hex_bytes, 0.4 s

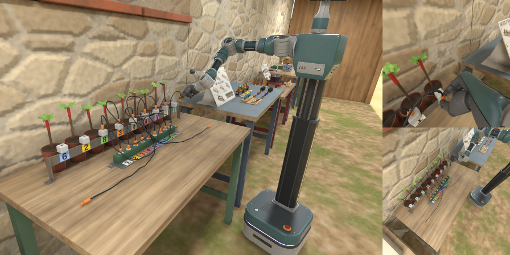R -45 378 1483, -70 71 -5, -7 0 100, 1, tips 15 35 124, 16 59 126, 7 44 64, -11 43 56, -22 42 51. Base. Camera 558, 2 37 93, 100 -6 0

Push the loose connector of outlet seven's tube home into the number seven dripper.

85496A87978C89085CFE7800800800800800800800800800800800800800800800800800800
